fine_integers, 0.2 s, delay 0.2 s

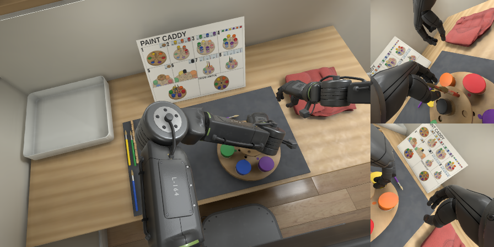R 504 -209 176, 0 0 -100, 94 34 0, 20, tips 12 23 104, 20 56 106, 6 56 105, -8 33 55, -18 32 50. L 435 -89 153, 1 2 -100, -94 34 0, 19, tips 12 -23 105, 20 -55 106, 5 -55 106, -9 -35 55, -18 -32 50. Base. Camera 195 154 894, 40 0 -91, -22 -97 -9
50442,-20887,17589,17982,25726,42,2045,1240,2261,10402,2043,5556,10560,586,5576,10508,-815,3344,5500,-1795,3241,4956,43527,-8932,15337,-17919,25529,196,1942,1226,-2316,10468,2006,-5489,10594,535,-5547,10560,-853,-3460,5460,-1827,-3243,4952,0,0,0

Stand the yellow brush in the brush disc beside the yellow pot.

50439,-20895,17593,17981,25726,43,2085,1236,2253,10401,2038,5603,10554,586,5577,10505,-819,3348,5427,-1737,3244,4896,43516,-8047,20995,-17689,25690,208,1938,1223,-2328,10467,2013,-5511,10602,533,-5555,10558,-855,-3385,5506,-1803,-3245,4952,7,6,2
